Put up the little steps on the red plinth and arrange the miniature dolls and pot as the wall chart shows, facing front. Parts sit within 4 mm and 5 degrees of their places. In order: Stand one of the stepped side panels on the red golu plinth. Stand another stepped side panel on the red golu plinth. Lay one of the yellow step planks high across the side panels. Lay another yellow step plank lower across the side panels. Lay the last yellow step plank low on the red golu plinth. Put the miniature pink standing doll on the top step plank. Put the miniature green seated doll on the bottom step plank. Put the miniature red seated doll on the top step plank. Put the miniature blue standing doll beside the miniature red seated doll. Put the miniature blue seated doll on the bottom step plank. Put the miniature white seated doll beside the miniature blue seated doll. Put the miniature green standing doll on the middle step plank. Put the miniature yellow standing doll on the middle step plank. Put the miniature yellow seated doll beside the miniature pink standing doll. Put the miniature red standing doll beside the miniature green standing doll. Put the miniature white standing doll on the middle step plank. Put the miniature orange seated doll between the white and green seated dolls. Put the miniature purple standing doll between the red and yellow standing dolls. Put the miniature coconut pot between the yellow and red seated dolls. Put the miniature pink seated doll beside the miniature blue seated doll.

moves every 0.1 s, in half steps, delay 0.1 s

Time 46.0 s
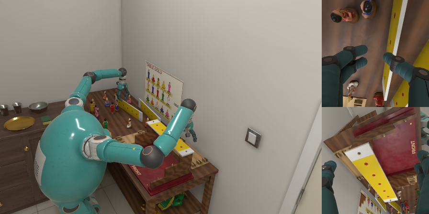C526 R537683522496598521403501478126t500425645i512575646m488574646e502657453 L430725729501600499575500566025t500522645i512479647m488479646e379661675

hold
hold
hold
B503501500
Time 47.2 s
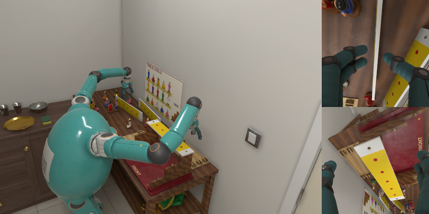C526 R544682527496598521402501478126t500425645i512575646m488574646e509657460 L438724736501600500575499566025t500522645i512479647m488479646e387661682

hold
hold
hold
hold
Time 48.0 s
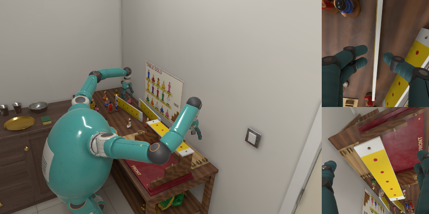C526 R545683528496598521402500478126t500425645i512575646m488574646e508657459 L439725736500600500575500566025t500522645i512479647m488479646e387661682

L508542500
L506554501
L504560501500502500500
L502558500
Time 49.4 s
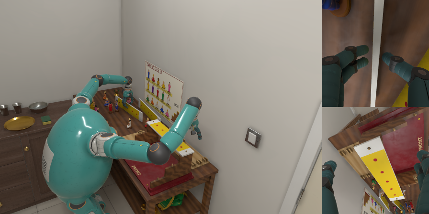C526 R545683528496598521402500478126t500425645i512575646m488574646e508657459 L440744736500600500576500565020t500519645i512482647m488482647e390669683

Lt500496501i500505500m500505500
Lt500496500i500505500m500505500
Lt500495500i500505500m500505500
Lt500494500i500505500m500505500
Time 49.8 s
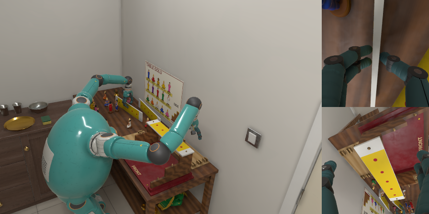C526 R545683528496598521402500478126t500425645i512575646m488574646e509657459 L440744736500600500576500565009t500514646i512488647m488488647e390669683

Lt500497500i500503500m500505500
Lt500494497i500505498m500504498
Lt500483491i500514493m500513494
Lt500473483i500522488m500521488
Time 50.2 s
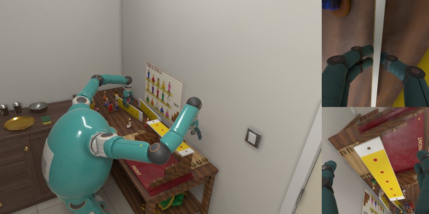C526 R545683528496598521402500478126t500425645i512575646m488574646e509657459 L440744736500600500576500565004t500512645i512490647m488490647e390669683

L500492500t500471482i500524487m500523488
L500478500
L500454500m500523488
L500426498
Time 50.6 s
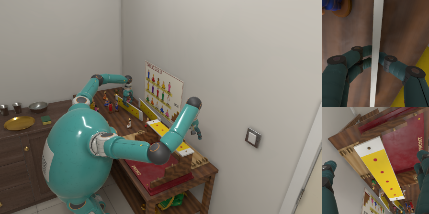C526 R545683528496598521402500478126t500425645i512575646m488574646e509657459 L440741736500600500576500565003t500510645i512491646m488491646e389668683

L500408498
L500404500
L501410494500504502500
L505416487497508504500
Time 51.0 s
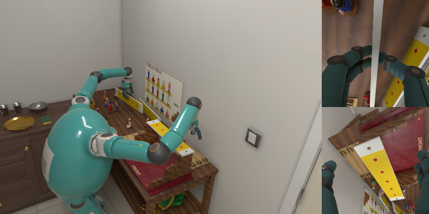C526 R545683528496598521402501478126t500425645i512575646m488574646e508657459 L441722736500600500576500565003t500510645i512491646m488491646e388662682

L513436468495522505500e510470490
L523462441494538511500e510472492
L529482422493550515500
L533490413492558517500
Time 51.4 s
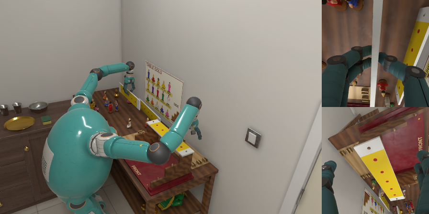C526 R545683528496598521402501478126t500425645i512575646m488574646e508656459 L444710727494600497588507548003t500510645i512491646m488491646e390656680

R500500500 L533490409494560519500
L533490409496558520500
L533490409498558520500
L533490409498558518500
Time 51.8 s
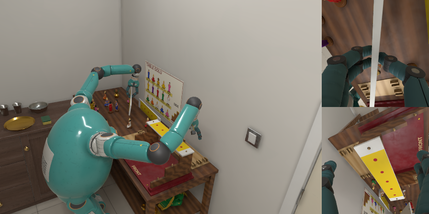C526 R545683528496598521402500478126t500425645i512575646m488574646e508656459 L450708707479598500598521505003t500510645i512491646m488491646e393653679

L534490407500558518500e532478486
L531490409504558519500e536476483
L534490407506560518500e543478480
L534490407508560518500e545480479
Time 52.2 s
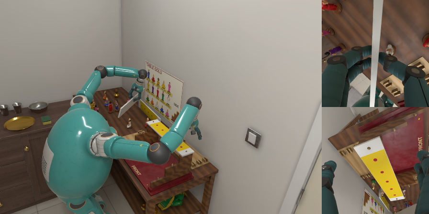C526 R545683528496598521402501478126t500425645i512575646m488574646e508656459 L458706685468593517584536459003t500510645i512491646m488491646e402647675

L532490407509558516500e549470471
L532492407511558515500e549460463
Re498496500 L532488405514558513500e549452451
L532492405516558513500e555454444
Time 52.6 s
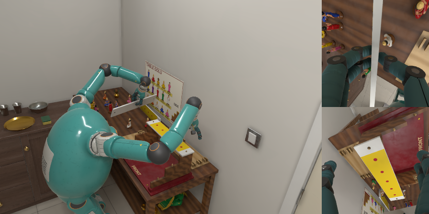C526 R545682528496598521402501478126t500425645i512575646m488574646e508656459 L465703665470587540554550432003t500510644i512491646m488491646e413639666

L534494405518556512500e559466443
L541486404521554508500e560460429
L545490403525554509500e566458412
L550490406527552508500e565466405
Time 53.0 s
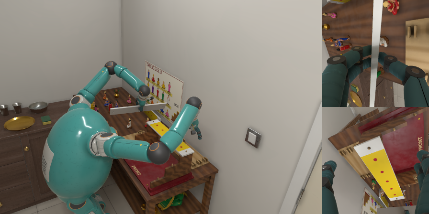C526 R545683528496598521402501478126t500425645i512575646m488574646e508656459 L472702647482578560523562425003t500510644i512491646m488491646e423633656

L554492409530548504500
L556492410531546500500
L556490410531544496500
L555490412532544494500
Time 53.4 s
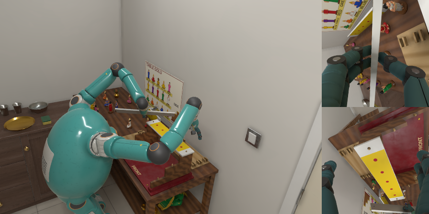C526 R545683528496598521402500478126t500425645i512575646m488574646e508656459 L484700628506562578495579438002t500510644i512491646m488491646e437628635

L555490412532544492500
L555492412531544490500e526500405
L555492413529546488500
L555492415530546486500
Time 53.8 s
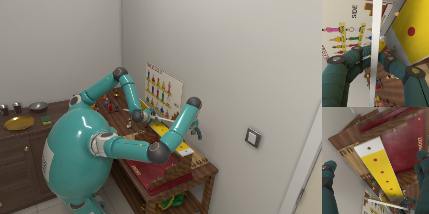C526 R545683528496598521402500478126t500425645i512575646m488574646e508656459 L497698609537541584484591463002t500510644i512491646m488491646e445629614

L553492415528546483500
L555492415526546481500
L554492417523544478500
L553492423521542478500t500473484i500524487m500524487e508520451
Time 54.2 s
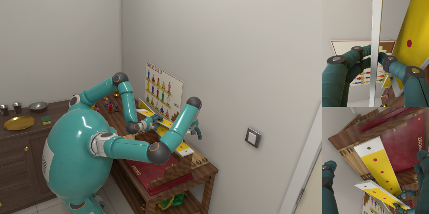C526 R545683528496598521402501478126t500425645i512575646m488574646e508656459 L512695587571515569490599490002t500510644i512491646m488491646e448632594

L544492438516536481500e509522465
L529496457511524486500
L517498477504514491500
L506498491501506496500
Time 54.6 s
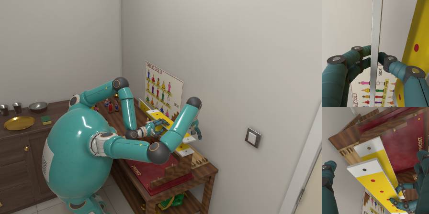C526 R545683528496598521402500478126t500425645i512575646m488574646e508656459 L519694577583501555499600500002t500510644i512491646m488491646e449635588

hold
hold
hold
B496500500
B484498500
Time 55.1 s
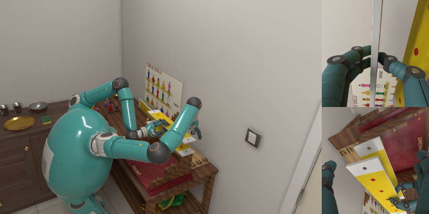C526 R545683528496598521402500478126t500425645i512575646m488574646e508656459 L519694577584500554500600500002t500510644i512491646m488491646e449635588

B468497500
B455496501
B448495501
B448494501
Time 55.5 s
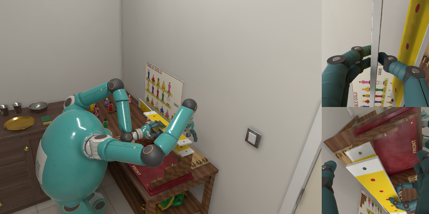C526 R533683519496598521402500478126t500425645i512575646m488574646e494656448 L507694568584500554500600500002t500510644i512491646m488491646e435635577

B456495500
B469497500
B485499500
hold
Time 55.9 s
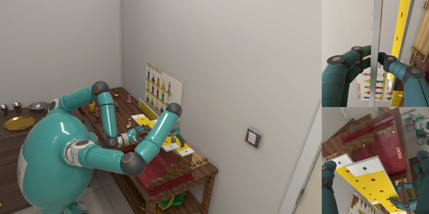C526 R519682508496598521402501478126t500425645i512575646m488574646e484656440 L494693556584500554500600500002t500510644i512491646m488491646e424635568

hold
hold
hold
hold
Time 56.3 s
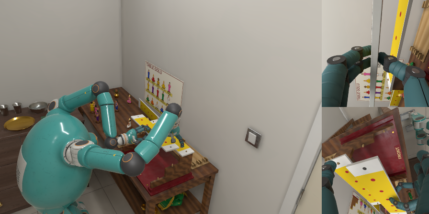C526 R520683509496598521402500478126t500425645i512575646m488574646e483656440 L494694558584501554500600500002t500510644i512491646m488491646e424635568

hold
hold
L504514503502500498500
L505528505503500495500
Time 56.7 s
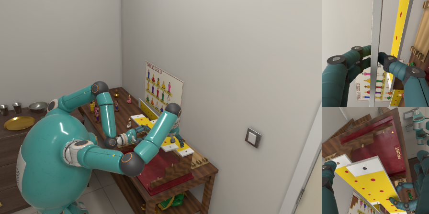C526 R520683508496598521402500478126t500425645i512575646m488574646e483656440 L494694557584500554500600500002t500510644i512491646m488491646e424636568

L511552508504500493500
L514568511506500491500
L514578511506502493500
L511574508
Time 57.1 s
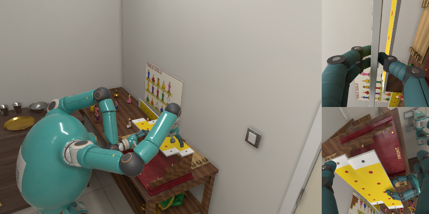C526 R520683508496598521402500478126t500425645i512575646m488574646e483656440 L496706559584494554505600504002t500510644i512491646m488491646e430649564

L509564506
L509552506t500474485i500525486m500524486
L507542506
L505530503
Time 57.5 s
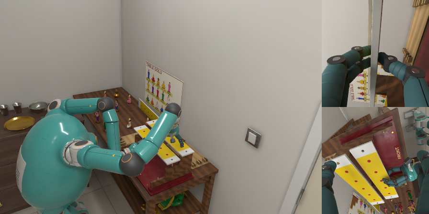C526 R519683508496598521402501478126t500425645i512575646m488574646e483656440 L498719560584493553506600504002t500510644i512491646m488491646e433659562

L504516503
hold
hold
hold
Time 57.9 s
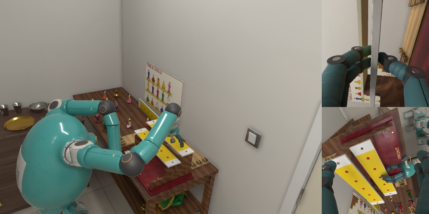C526 R519683508496598521402501478126t500425645i512575646m488574646e483656440 L499723561584493553506600504002t500510645i512491646m488491646e433661562

L500502500
L502506500502500500500
L502510500
L500510500
L498510500
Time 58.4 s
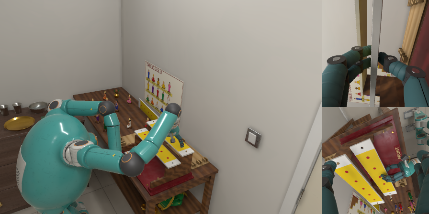C526 R519683508496598521402500478126t500425645i512575646m488574646e483656440 L499724561584493553506600505002t500510645i512491646m488491646e433662562

L500512500
L500512500
L500510500
hold
